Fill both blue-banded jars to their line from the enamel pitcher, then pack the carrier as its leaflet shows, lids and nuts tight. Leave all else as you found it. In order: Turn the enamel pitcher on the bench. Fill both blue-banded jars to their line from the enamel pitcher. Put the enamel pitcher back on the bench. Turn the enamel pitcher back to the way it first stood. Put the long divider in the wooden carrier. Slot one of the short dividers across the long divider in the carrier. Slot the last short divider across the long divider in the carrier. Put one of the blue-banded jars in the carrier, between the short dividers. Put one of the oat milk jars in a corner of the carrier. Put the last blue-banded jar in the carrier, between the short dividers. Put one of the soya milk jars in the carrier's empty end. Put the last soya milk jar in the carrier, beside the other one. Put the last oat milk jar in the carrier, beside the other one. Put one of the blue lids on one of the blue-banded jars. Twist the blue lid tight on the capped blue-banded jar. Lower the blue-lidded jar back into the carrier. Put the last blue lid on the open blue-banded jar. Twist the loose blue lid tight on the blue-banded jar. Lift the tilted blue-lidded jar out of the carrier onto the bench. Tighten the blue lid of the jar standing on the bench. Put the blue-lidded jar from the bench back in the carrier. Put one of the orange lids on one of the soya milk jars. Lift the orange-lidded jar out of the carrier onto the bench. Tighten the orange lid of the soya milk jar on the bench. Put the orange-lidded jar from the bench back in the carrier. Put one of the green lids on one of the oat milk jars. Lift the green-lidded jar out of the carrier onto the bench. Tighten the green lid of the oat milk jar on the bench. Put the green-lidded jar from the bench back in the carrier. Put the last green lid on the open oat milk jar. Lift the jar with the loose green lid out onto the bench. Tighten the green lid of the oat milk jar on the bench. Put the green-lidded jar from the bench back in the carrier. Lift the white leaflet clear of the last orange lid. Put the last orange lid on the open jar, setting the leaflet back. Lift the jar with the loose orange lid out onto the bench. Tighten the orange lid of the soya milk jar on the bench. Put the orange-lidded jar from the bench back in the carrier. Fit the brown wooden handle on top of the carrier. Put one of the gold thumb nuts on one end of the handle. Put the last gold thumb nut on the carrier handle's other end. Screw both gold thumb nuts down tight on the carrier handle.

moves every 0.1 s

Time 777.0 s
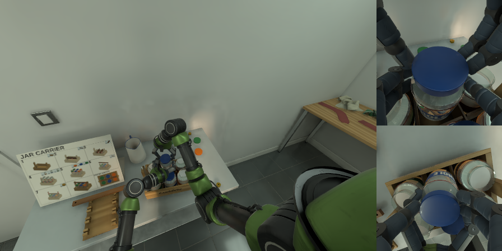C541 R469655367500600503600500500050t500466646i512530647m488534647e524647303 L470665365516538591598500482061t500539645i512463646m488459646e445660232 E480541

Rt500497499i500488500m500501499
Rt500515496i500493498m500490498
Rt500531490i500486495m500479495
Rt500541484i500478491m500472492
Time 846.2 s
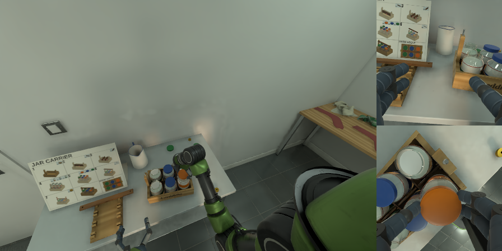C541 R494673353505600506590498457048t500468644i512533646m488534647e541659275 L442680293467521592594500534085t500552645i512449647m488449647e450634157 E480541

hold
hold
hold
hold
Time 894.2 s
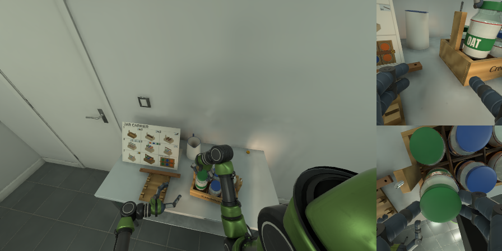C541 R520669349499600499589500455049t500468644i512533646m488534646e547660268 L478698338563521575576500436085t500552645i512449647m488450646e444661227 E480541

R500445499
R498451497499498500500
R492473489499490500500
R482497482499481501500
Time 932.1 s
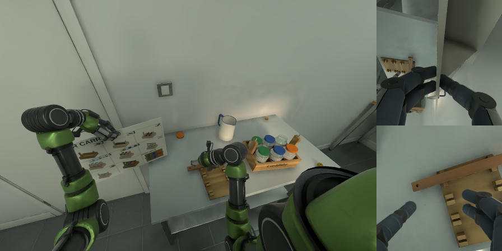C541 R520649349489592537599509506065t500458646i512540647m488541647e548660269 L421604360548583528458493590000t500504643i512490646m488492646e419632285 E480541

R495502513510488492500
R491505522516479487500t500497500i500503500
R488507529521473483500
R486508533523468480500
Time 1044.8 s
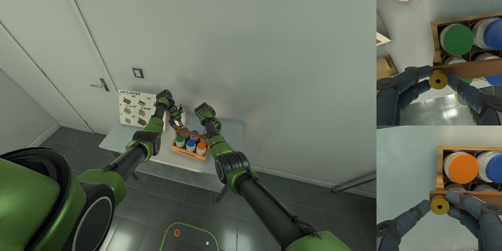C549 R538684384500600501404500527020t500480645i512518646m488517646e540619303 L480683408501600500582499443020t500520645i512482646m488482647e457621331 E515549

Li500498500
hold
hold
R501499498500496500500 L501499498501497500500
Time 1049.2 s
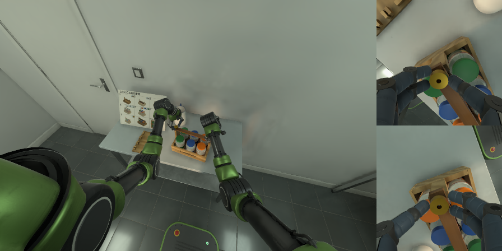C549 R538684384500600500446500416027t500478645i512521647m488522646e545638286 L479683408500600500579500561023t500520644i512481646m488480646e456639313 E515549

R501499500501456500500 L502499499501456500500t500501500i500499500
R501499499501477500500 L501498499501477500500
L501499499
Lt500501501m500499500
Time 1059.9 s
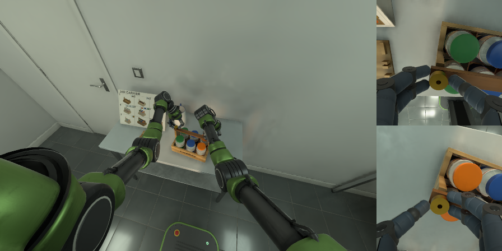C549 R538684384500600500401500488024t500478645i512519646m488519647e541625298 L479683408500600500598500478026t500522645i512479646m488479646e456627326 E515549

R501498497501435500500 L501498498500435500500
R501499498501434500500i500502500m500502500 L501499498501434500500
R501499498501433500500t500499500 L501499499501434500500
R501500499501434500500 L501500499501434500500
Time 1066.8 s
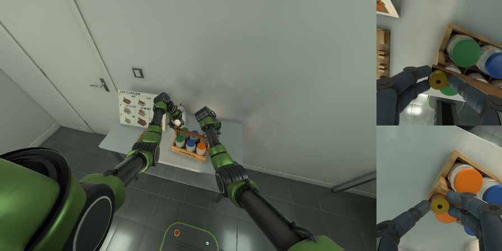C549 R538684384499600500405499469021t500480645i512518646m488518646e542630293 L479683408500600500600500497022t500520645i512481646m488481646e456632322 E515549

R501499499501434500500 L501499498501434500500
R501499500501434499500m500502500 L501500499501434500500m500499500
R501499500501438499500t500499500i500497501m500496500 L501500500501438499500t500498501i500502501m500503501
R501499499501456500500i500497501 L501499500501456499500t500501501i500503501
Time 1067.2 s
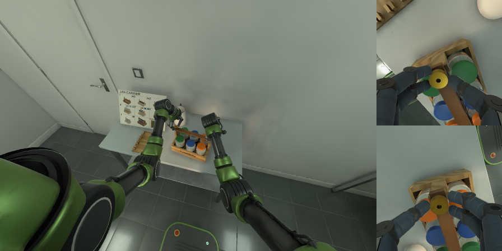C549 R538684384500600500454500411024t500478645i512520646m488519646e546639284 L479683408500600500573500568022t500520645i512481646m488481647e457641311 E515549

R501499499501477500500i500496500 L501499499501477500500i500501500m500501500
Rt500502500i500499500m500499500 Lt500497499i500502499m500503498
Rt500506499i500498499m500498499 L501499499t500492497i500504498m500506497
Rt500509497i500496498m500495498 L501499499500500500500t500490496i500506498m500507497
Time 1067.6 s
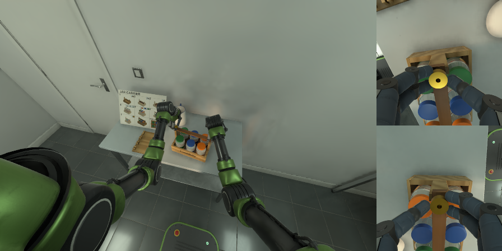C549 R538684384501600500473501404020t500479645i512517646m488516646e548641283 L479684409500600500558500582018t500518645i512483646m488483646e458642309 E515549

Rt500506498i500497498m500497498 Lm500506498
Rt500506499i500496499m500496499 Lt500493498i500506498m500507498
R501499498500503500500t500505499m500495499 L500498498500503500500
R501499498500521501500 L500498498500522500500t500495499i500505499m500506499
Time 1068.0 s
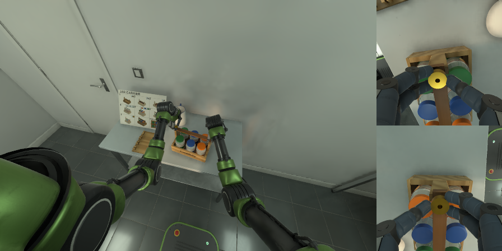C549 R538684384500600500472501404018t500481645i512516646m488516646e548641282 L479684408500600500558500581016t500517644i512483646m488484646e458642309 E515549

R501499498500543501500t500506498 L500498498500543500500t500496499i500504499m500504499
R501499498500559500500i500496499 L501498498500559500500
R501499498500565500500t500507498m500494498 L501499498500565500500t500494498m500504498
R501499498500566499500t500508498i500495499 L501499498500566499500i500505498m500505498
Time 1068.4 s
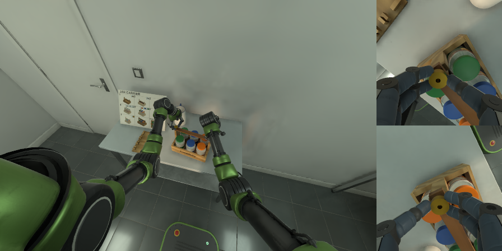C549 R538684384499600500424500434018t500481645i512516646m488516646e544636288 L479684408499600500593501536016t500518645i512484646m488484646e456637316 E515549

R501499498500566500500t500508497i500495498 L501498498500566499500t500492497m500506498
R501499498500566500500m500493498 L501498498500566499500
R501499498500563500500t500506498i500496499m500495498 L501498498500563499500t500495498i500504499m500505499
R501498498499545499500t500502500i500499500m500498500 L501498498500545499500t500498500i500501500m500502500
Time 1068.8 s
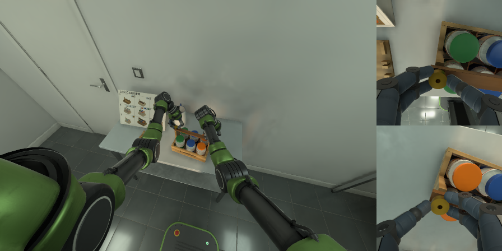C549 R538684384499600501400499506017t500481645i512515646m488516646e541624300 L480684408500600501592500461016t500517644i512484646m488484646e457626328 E515549

R502498498t500499500i500501500m500501500 L501498498499524500500t500501500i500499500m500499500
Rt500498500i500502500m500502500 Lt500502500i500498500m500498500
R502499498500501500500t500497500i500503500m500503500 Lt500503500i500497500m500497500
L501498498
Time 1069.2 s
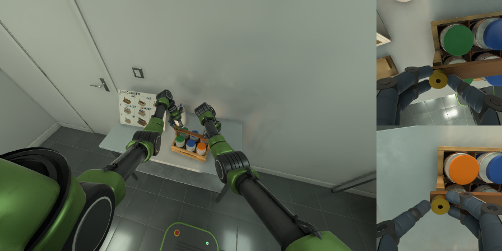C549 R539684384500600500404500527022t500479645i512518646m488518646e541618304 L480683408500600500582500442021t500520645i512482646m488482646e458621331 E515549

R501499498t500499500 Lt500501500
Lm500499499
R500499498500496500500t500501500 L500499498500496500500m500500499
R500499498500478500500i500502500m500501500 L500499499500478500500
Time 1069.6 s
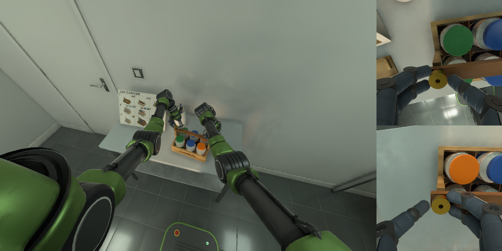C549 R538684384500600500403500526024t500478645i512519646m488519647e540618304 L480683408500600500582500443023t500521645i512481646m488480646e457621331 E515549

R500499498500457500500t500500501m500502500 L500499499500457500500
R501499498500441500500t500499500 L501499498500441500500m500499500
R501498498501436500500t500499500 L501499497501435500500t500501500i500499500m500499501
R501499498501434500500 L501499497501434500500
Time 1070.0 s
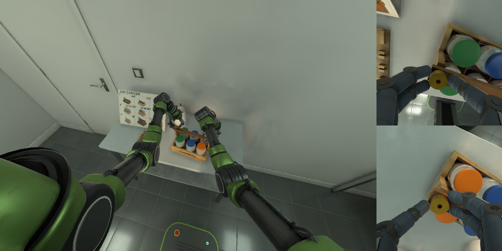C549 R538684384500600500405500469026t500478645i512521646m488521647e542630294 L480683408500600500600500498024t500521645i512480646m488480646e456632322 E515549

R501499498501434500500 L501499498501434500500
R502500499501434500500 L501499499500434500500t500501500i500499500m500499500
R502499500501438500500 L501499500501438499500
R501499500502456500500 L502499500501456499500
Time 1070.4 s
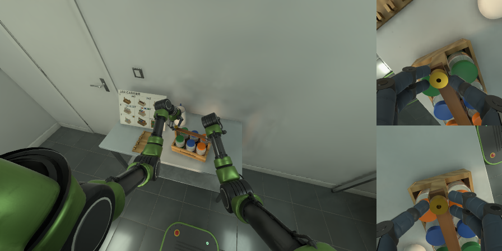C549 R538684384500600499454499411027t500477645i512521646m488521647e547639284 L479683408500600499573500569026t500522645i512479646m488479646e457641311 E515549

R501499500502477500500 L501499499501477500500
hold
R500499499
R500499498500500500500 L500499499
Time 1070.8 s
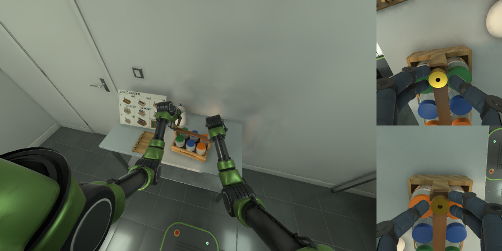C549 R538684385500600501473501404027t500477645i512521646m488521647e548641282 L479683408500600500557500582026t500522645i512479646m488479646e458642309 E515549

hold
Rt500504500i500496500m500496500 Lt500497500i500503500m500504500
Rt500505500m500495500 Lt500496500i500504500
Ri500496500m500495500 Lm500505500
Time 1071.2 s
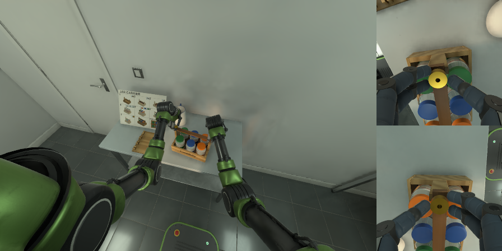C549 R538683384500600501473501404022t500480646i512519646m488519647e548641282 L479683408500600500558500582022t500520645i512481646m488481646e458642309 E515549

Rt500501499i500500499m500499499 Lt500499500i500501500m500501500
Rt500504498i500498499m500498499 Lt500498499i500501499m500502499
Rt500508497i500496498m500495498 Lt500495498i500504499m500504498
R501499498500503500500t500509497i500495499 L500499499500503500500t500492497i500506498m500507498
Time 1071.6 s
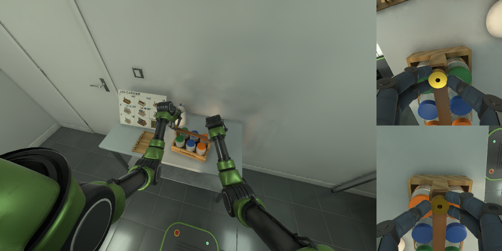C549 R538684384500600501473501404019t500481645i512516645m488517646e548641282 L479683408500600500558500582018t500518644i512482646m488483646e458642309 E515549

R501499498500522500500t500509497i500495499m500494498 L500499498500522500500m500506498
R500499498499543501500 L500499498500543500500i500506498
R500499498500559500500t500509497 L500498498500559500500
R500499498500565500500 L500498498500565500500
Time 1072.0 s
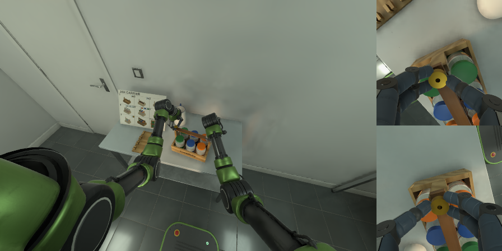C549 R538684384499600500439499421017t500482645i512515645m488517646e545638286 L479684408499600500584501554016t500517644i512483646m488484646e456639313 E515549

R500499498500566499500 L500498498500566499500
R500499498500567500500m500493498 L501498498500567499500t500493498i500505499
R501499499500567500500 L500498499500567499500
R501498498500563499500t500506498i500498499m500495498 L501498499500563499500t500495499i500504499m500504499
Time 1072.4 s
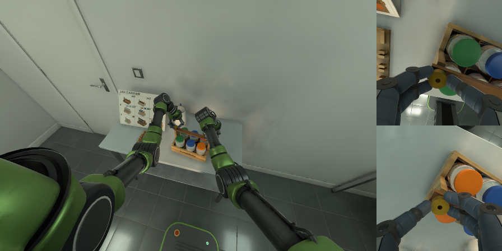C549 R538684384499600501401499487017t500482645i512515645m488517646e541627297 L479684408499600501598501478016t500517644i512484646m488484646e456629325 E515549

R501498498499545499500t500502500i500499500m500498500 L501498498499545499500t500498500i500501500m500501500
R502498498499524499500t500499500i500501500m500501500 Lt500501500i500499500m500499500
Rt500498500i500502500m500502500 Lt500502500i500497500m500498500
Rt500498500i500502500 Lm500498500
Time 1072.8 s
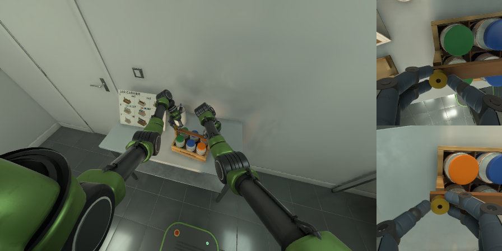C549 R538684384500600501404500526020t500480645i512516646m488518646e540619303 L480683408501600500582499443019t500519645i512483646m488483646e457621331 E515549

hold
R501499498500496500500i500501500 L501499498500497500500
R500499499500478500500t500501500 L501499499500478501500
R500499499500457500500 L500499499500457501500
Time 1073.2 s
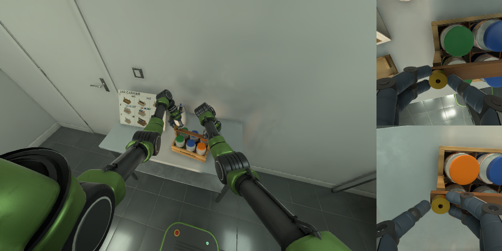C549 R538684384500600500402500520022t500479645i512518646m488519646e540620302 L480683408500600500585500448021t500520645i512481646m488481646e457622330 E515549

R500499498500442500500 L500499498500441500500
R501499497501436500500 L500498497501436500500
R501499498501434500500 L501498497501434499500t500499499
R501499498501434500500 L501499498501434500500
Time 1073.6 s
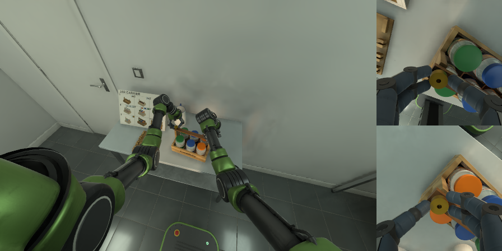C549 R538684384499600500413499451022t500480645i512518646m488519646e543633291 L479683408499600500599501517022t500520645i512481646m488481646e456635319 E515549

R501499499501434499500 L501500499501434500500
R501499500501437499500t500499500i500498501m500497500 L501499500501438500500t500503502i500503501m500503501
R501499500501455500500t500502500i500500501m500499500 L501499500501456499500t500500501i500501500m500501500
R501499499501477500500t500506498i500498499m500497499 L501498499501477499500t500496499i500503499m500503499
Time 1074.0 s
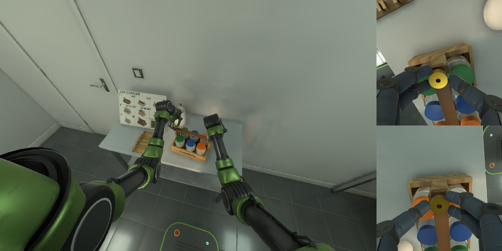C549 R538683384500600500468500405021t500479645i512517646m488518646e547640283 L479683409500600500563500578022t500521645i512482646m488482647e457642310 E515549

Rt500510497i500495498m500494498 Lt500491497i500505498m500506498
Rt500506498i500497499m500496499 L501499499t500492497i500505498m500507498
Ri500497499m500496499 Lt500495499i500505499
R500499498500504500500t500506498m500495499 L500499498500503501500t500495499
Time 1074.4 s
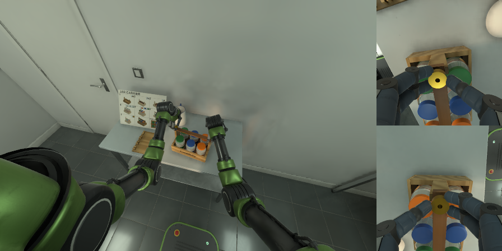C549 R538684384500600501473501404018t500482645i512516645m488517646e548641282 L479683408501600500558500582017t500517644i512483646m488483646e458642309 E515549

R500499498500521501500i500497499 L500499498500522501500
R500499498500542501500t500507498i500496499m500494498 L501499498500543500500t500494498i500506498
R501499498500559500500t500508497 L501499498500559500500t500493498m500506498
R501499498500566500500 L501499498500565499500i500506498
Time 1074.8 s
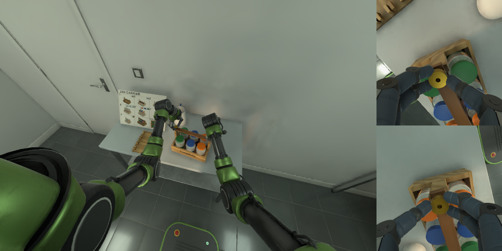C549 R538684384499600500439500421017t500482645i512514645m488516646e545638286 L479683408499600500585501553016t500517644i512484646m488484646e456639313 E515549

R501499498500567499500 L500499498500566499500
R501499498500567499500 L501499498500566499500
R501499498500567499500t500508498 L501499498500566500500
R501499498499563500500t500506499m500496499 L501498498500563500500t500495499i500505499m500505499
